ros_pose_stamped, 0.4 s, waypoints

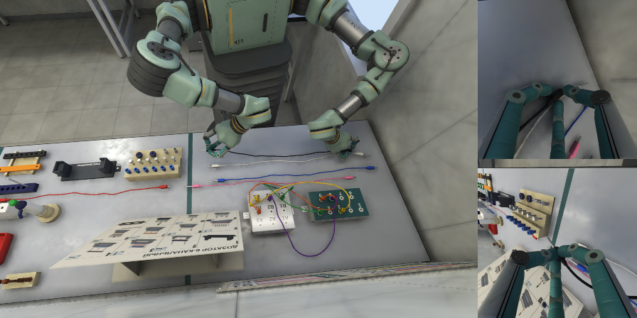R 412 -237 119, -9 -63 -77, 43 67 -60, 3, tips 0 -7 142, 11 3 143, -11 3 143. L 508 301 17, 12 70 -71, 11 70 71, 21, tips 0 19 146, 17 -8 145, -17 -7 146. Base. Camera 802 -242 777, -44 12 -89, 28 96 0
right_pose: {position: {x: 0.4124, y: -0.2365, z: 0.1186}, orientation: {x: 0.222, y: 0.914, z: -0.338, w: 0.032}}
right_gripper: {position: 0.0034}
right_thumb: {thumb_x: 0.0000, thumb_y: -0.0068, thumb_z: 0.1416}
right_index: {index_x: 0.0109, index_y: 0.0032, index_z: 0.1430}
right_middle: {middle_x: -0.0106, middle_y: 0.0027, middle_z: 0.1429}
left_pose: {position: {x: 0.5081, y: 0.3012, z: 0.0174}, orientation: {x: 0.076, y: 0.921, z: 0.381, w: 0.036}}
left_gripper: {position: 0.0214}
left_thumb: {thumb_x: 0.0000, thumb_y: 0.0190, thumb_z: 0.1464}
left_index: {index_x: 0.0172, index_y: -0.0076, index_z: 0.1454}
left_middle: {middle_x: -0.0167, middle_y: -0.0074, middle_z: 0.1455}
base: {forward: 0.0000, left: 0.0000, turn_left: 0.000}

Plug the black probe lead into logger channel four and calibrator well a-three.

right_pose: {position: {x: 0.4130, y: -0.2359, z: 0.1185}, orientation: {x: 0.221, y: 0.914, z: -0.338, w: 0.032}}
right_gripper: {position: 0.0122}
right_thumb: {thumb_x: 0.0000, thumb_y: -0.0067, thumb_z: 0.1420}
right_index: {index_x: -0.0180, index_y: -0.0019, index_z: 0.1229}
right_middle: {middle_x: 0.0174, middle_y: -0.0023, middle_z: 0.1239}
left_pose: {position: {x: 0.5091, y: 0.3023, z: 0.0126}, orientation: {x: 0.077, y: 0.921, z: 0.381, w: 0.034}}
left_gripper: {position: 0.0011}
left_thumb: {thumb_x: 0.0000, thumb_y: -0.0030, thumb_z: 0.1343}
left_index: {index_x: -0.0088, index_y: 0.0057, index_z: 0.1285}
left_middle: {middle_x: 0.0102, middle_y: 0.0061, middle_z: 0.1278}
base: {forward: 0.0000, left: -0.0001, turn_left: 0.000}
